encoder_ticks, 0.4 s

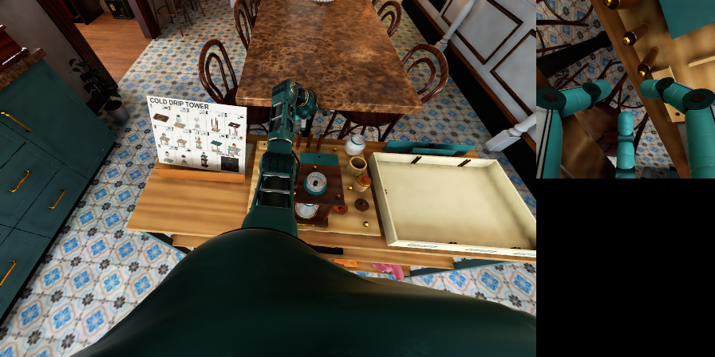R joints 17 54 52 -41 -66 -116, 697 -276 197, 28 -19 -94, -25 93 -27, 36, tips 0 -26 153, 23 13 152, -23 13 152. Torso joints 674. Base. Head -11 59. Camera 97 -13 773, 51 -10 -85, -19 -98 0
2245,2666,2635,1580,1299,729,36,0,-26,153,23,13,152,-23,13,152,674,0,0,2048,1924,2715

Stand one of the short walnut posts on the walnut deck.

2245,2670,2650,1585,1285,716,36,0,-26,152,23,13,152,-23,13,152,635,0,0,2048,1924,2715
